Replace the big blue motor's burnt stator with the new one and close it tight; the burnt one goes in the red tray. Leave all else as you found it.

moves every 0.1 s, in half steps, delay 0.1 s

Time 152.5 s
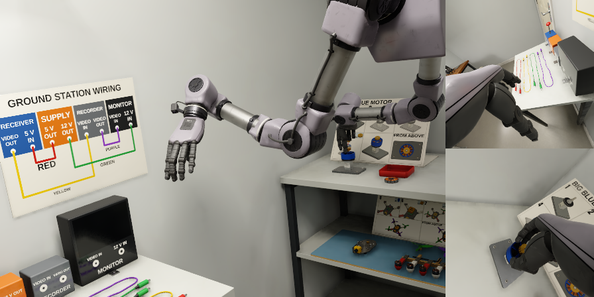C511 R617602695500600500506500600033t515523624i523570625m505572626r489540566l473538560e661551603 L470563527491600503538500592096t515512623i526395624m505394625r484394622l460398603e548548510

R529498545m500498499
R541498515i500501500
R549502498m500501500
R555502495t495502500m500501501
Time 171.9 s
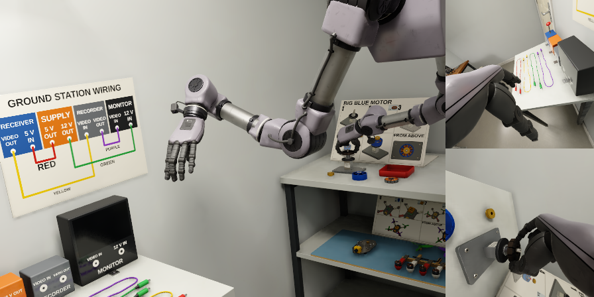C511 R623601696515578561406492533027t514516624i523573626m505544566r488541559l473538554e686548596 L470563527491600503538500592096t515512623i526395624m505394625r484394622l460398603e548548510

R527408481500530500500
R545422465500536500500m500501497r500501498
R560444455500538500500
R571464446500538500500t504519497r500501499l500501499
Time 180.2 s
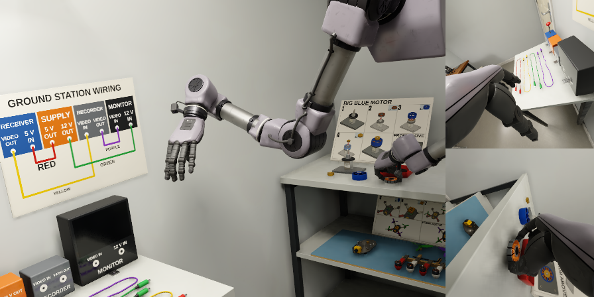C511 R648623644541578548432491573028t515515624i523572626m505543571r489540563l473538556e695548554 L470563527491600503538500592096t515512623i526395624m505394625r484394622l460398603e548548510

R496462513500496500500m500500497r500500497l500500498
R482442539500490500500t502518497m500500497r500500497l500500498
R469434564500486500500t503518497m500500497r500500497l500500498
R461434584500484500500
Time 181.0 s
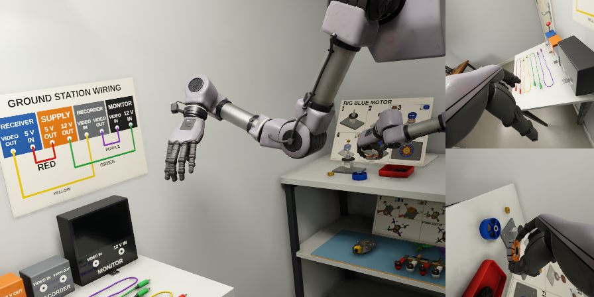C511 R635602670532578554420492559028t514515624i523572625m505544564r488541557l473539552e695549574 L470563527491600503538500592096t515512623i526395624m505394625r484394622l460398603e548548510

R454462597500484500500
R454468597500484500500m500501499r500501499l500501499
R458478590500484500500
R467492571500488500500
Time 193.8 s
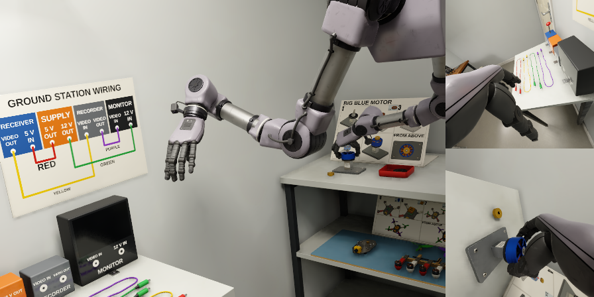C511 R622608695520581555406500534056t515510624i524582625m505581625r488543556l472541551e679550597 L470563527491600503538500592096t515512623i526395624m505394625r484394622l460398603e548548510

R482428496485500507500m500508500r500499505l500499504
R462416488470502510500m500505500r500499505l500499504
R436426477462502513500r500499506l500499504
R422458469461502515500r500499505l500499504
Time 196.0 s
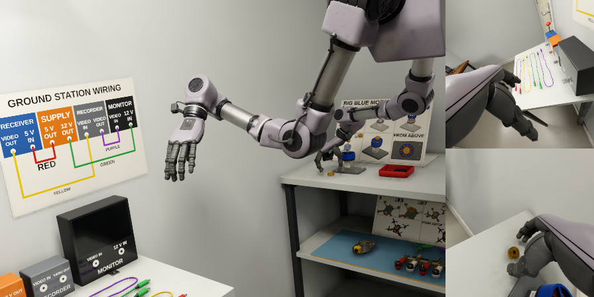C511 R601621687500600500407500537051t515514624i523579625m505580625r489540566l473538559e658546612 L470563527491600503538500592096t515512623i526395624m505394625r484394622l460398603e548548510

R500514500t500510500i499489500m500489500
R501508499t500509500i499490500m500489500
Rt500509500i499490500m500489500
Rt500510500i499494500m500490500
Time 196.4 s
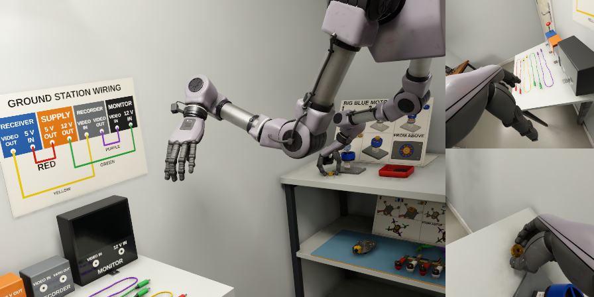C511 R601623687500600500407500537025t515526624i522566625m505566625r489540566l473538559e657546612 L470563527491600503538500592096t515512623i526395624m505394625r484394622l460398603e548548510

Rt500498500i500500499m500495500
R500502500t500504499i500496499m500499499
Rt501511496i499493498m500496497r500500498l500500498
Rt502519495i499491498m500494497r500500497
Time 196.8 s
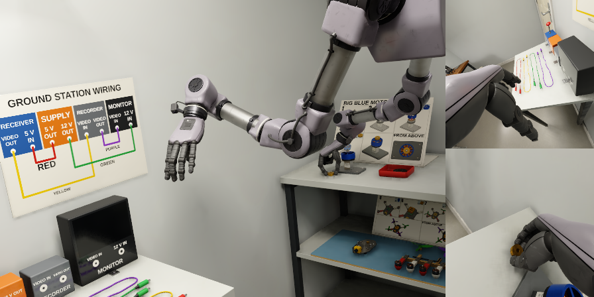C511 R601623687500600500407500537022t515526625i522564625m505562626r489540566l473538559e657546612 L470563527491600503538500592096t515512623i526395624m505394625r484394622l460398603e548548510

Rm500493497r500500497l500500497
R500498500t502518495i499490497m500492497r500500497
R500484500r500500497l500500498
R501466501r500500497l500500498
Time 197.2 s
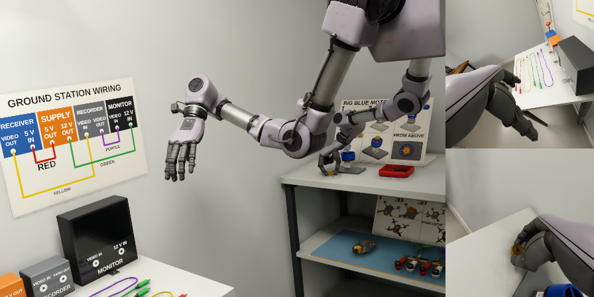C511 R601623687500600500407500537020t515528624i522564626m505562625r489540562l473538556e657546612 L470563527491600503538500592096t515512623i526395624m505394625r484394622l460398603e548548510

R507438504r500501497l500500498
R516418507
R530408512r500501498l500501498
R543414519
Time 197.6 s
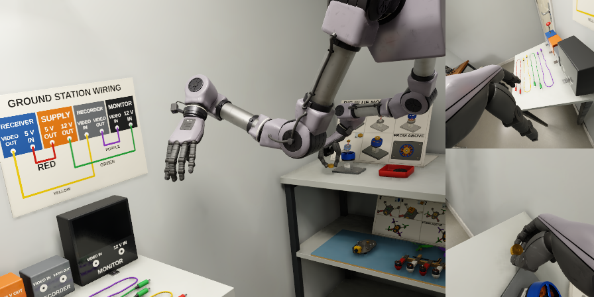C511 R603609688500600500407500537020t515528624i522564626m505561625r488541558l473538554e668545612 L470563527491600503538500592096t515512623i526395624m505394625r484394622l460398603e548548510

R561430526
R573446531r500501499l500501499
R570472531
R557494527
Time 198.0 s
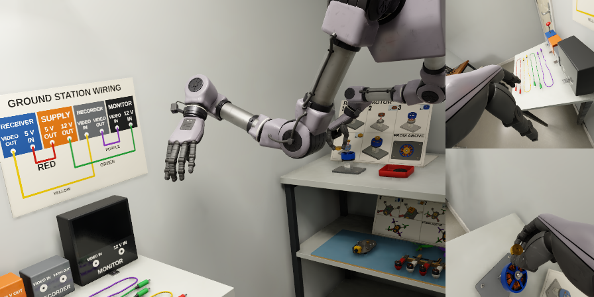C511 R616596693500600500407500537020t515528624i522564626m505561625r488542557l472539552e682536618 L470563527491600504538500592096t515512623i526395624m505394625r484394622l460398603e548548510

R537512516
R520518508
R504514501
hold
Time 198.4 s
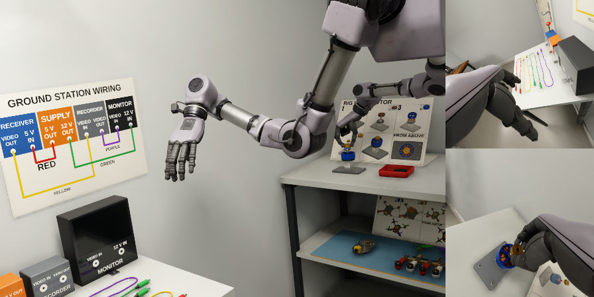C511 R623598696500600500407500537020t515528624i522564626m505561625r488542556l472539552e684534619 L470563527491600503538500592096t515512623i526395624m505394625r484394622l460398603e548548510

hold
R500500500
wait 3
R500502500
R500506500
R500508500
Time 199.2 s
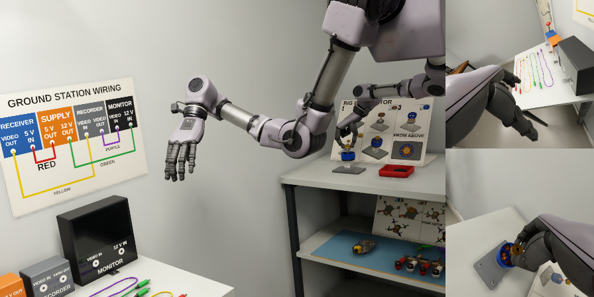C511 R623599696500600500407500537020t515528624i522564626m505561625r488542556l472539552e683535619 L470563527491600503538500592096t515512623i526395624m505394625r484394622l460398603e548548510

R500508500
R501508501
R501510501
R500510500
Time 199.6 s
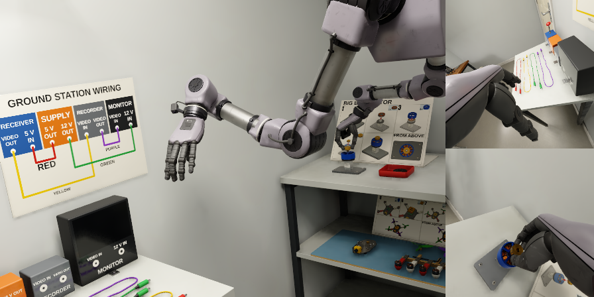C511 R623600696500600500407500537020t515528624i522564626m505561625r488542556l472539552e682535619 L470563527491600503538500592096t515512623i526395624m505394625r484394622l460398603e548548510

R500508500
hold
R500500500
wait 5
R501500499500534500500t501512497i499493498m500496498
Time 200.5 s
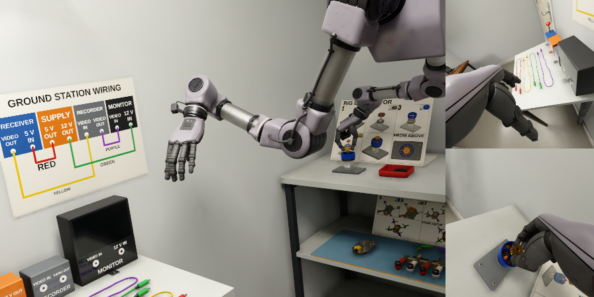C511 R623601697500600500407500537020t515528624i522563625m505561625r488542556l472539552e682536619 L470563527491600503538500592096t515512623i526395624m505394625r484394622l460398603e548548510

R501500499500568500500t500503500i500498500m500499500
R499500499500578500500t500499500i500501500m500501500
R497500500500568500500
R499500499500552500500t501499500i500501500
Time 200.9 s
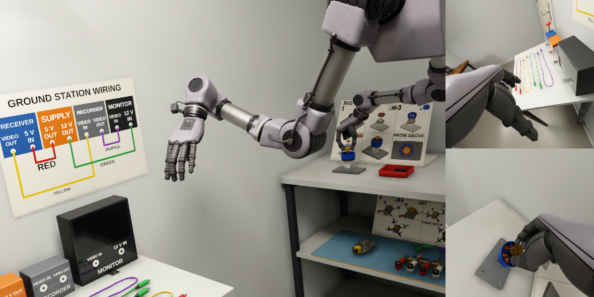C511 R623601697500600499430500571023t514526625i522565626m505563626r488542556l472539552e682541611 L470563527491600503538500592096t515512623i526395624m505394625r484394622l460398603e548548510

R499500501501534499500i500501500m500501500
R492500511501518499500t501497500i500504500m500503500
R483502520t500495499i501506499m500508499r500499503l500499503
R469500512i500505500m500507500r500498506l500499505
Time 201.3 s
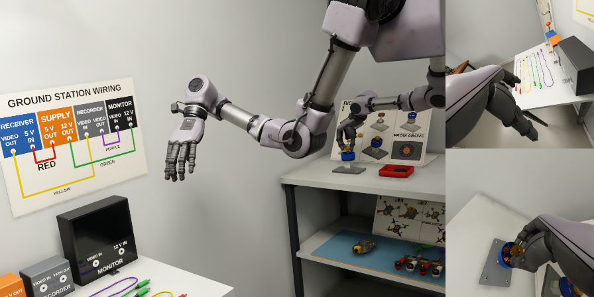C511 R622601698500600500446500584030t515521625i522567626m505566626r488542557l472539552e678544610 L470563527491600503538500592096t515512623i526395624m505394625r484394622l460398603e548548510

R464500491m500504500r500498506l500498505
R484500459501490501500t501507499r500499505l500499504
R519500443500482500500t501507500r500500504l500500503
R543502469500484500500l500500502
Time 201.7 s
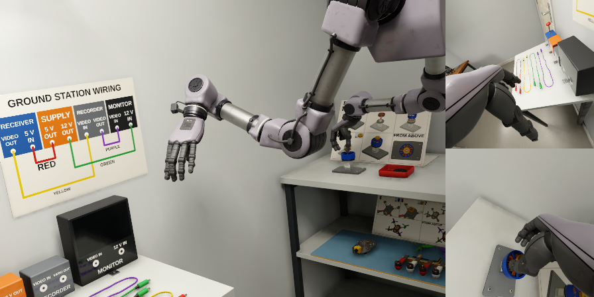C511 R617601695500600500445500583037t515519624i523571626m505571625r489540563l473537557e676545608 L470563527491600503538500592096t515512623i526395624m505394625r484394622l460398603e548548510

R546500513
R552500539m500496499
R553500540499498499500m500493499
R515502542499490499500m500496499
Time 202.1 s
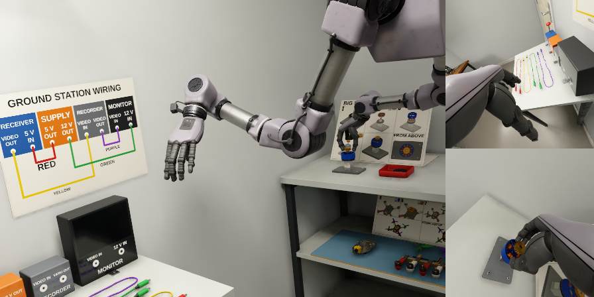C511 R626601696499600500439499579037t515522624i523576626m505572625r489540566l473537559e687540610 L470563527491600504538500592096t515512623i526395624m505394625r484394622l460398603e548548510

R470502546500482500500i499493499m500499500
R445500519500486500500i500498499m500501500
R457500487
R464500465t502503500i500501500
